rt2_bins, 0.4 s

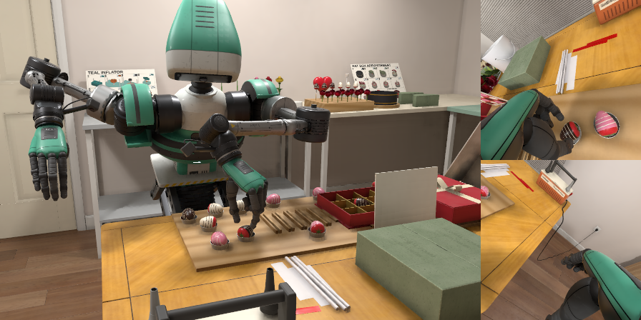R 427 -416 135, 0 0 -100, 100 0 0, 96, tips 15 -12 123, 21 106 124, 4 106 125, -13 107 122, -28 104 102. L 595 -33 57, 0 0 -100, -87 -50 0, 19, tips 15 -23 125, 15 -70 125, 7 -43 74, -10 -40 66, -21 -39 59. Base. Camera 1442 -349 435, -91 33 -25, 34 94 -1

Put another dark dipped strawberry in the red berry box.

0 128 128 128 128 128 128 0 128 128 128 128 128 128 128 128 128 128 128 128 128 128 128 127 130 114 128 128 128 204 128 128 128 128 128 128 128 128 128 128 128 128 128 128 128 128 128 128
